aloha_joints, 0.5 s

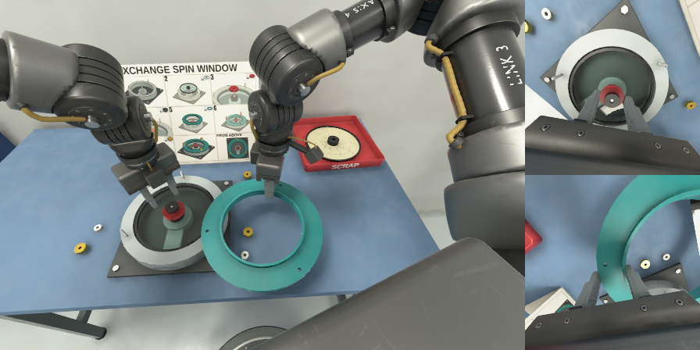R joints 120 26 -116 127 -65 15 -47, 428 -182 112, 0 0 -100, -82 57 0, 45. L joints 124 2 -130 103 -46 26 -151, 500 64 106, 0 0 -100, 35 -94 0, 42. Torso joints 653. Base. Camera 123 -31 527, 62 -26 -74, -39 -92 0
[2.171, 0.035, -2.265, 1.793, -0.800, 0.452, -2.628, 0.39, 2.098, 0.446, -2.022, 2.209, -1.130, 0.258, -0.820, 0.40, 0.653, 0.000, 0.000, 0.000]

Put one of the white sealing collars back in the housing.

[2.034, 0.134, -2.239, 1.416, -1.038, 0.544, -2.297, 0.25, 2.066, 0.339, -1.957, 2.158, -1.127, 0.286, -0.234, 0.32, 0.653, 0.000, 0.000, 0.000]
